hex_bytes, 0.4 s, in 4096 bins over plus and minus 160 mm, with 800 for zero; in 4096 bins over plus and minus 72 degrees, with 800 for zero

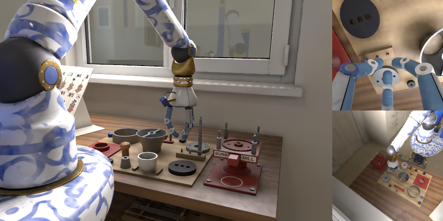R 51 265 817, 0 100 -1, -36 1 93, 17, tips 0 -17 146, 15 8 146, -14 8 146. Camera 352, 0 23 97, 100 0 0

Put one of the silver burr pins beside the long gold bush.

8077FE852801802807DFC800800800800800800800800800
